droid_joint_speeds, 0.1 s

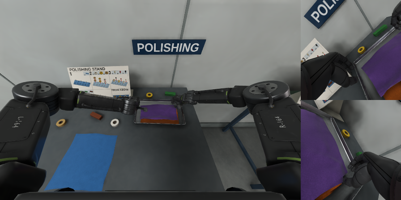R joints 89 33 -132 77 58 -14 48, 617 -188 35, 5 -4 -100, 87 49 3, 26, tips 13 20 104, 18 59 105, 3 59 105, -11 58 102, -23 60 91. L joints 87 32 -117 108 25 -63 101, 550 83 107, 17 -1 -98, -98 4 -17, 20, tips 13 -23 104, 17 -56 105, 3 -56 105, -10 -56 102, -23 -57 92. Torso joints 813. Base. Head 0 48. Camera 134 -1 631, 67 0 -75, 0 -100 0

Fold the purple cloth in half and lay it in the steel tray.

[-0.07, 0.01, 0.11, -0.03, 0.12, -0.08, -0.20, 0.71, 0.000, 0.028, -0.005, 0.000, -0.013, -0.005, 0.000, 0.000, 0.000, 0.000, 0.000, 0.000, 0.000, 0.000, 0.000, -0.01, 0.00, 0.00, -0.01, -0.02, 0.00, 0.01, 0.75, 0.000, 0.000, 0.000, 0.000, 0.000, 0.000, 0.000, 0.000, 0.000, 0.000, 0.000, 0.000, 0.000, 0.000, 0.000, 0.006, 0.000, 0.000, 0.00, 0.00, 0.00]
